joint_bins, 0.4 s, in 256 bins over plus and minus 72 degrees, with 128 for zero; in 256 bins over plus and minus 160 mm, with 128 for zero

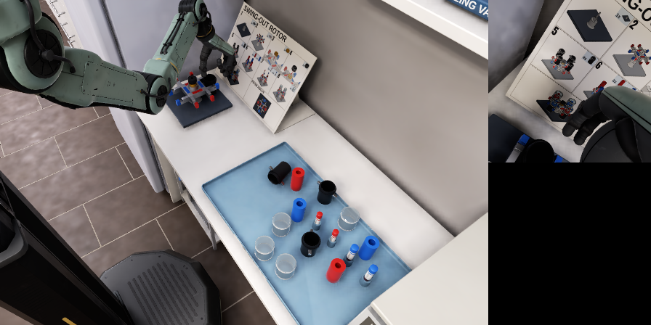R joints -37 36 67 -16 -88 42, 626 369 126, -27 0 -96, 96 -12 -27, 62, tips 19 16 149, 31 97 150, 8 97 150, -13 48 79. Torso joints 684. Base. Camera 91 -565 949, 36 51 -79, 81 -59 -2

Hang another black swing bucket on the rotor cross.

137 115 149 130 131 75 138 128 128 128 128 128 128 128 128 128 128 128 128 128 128 128 128
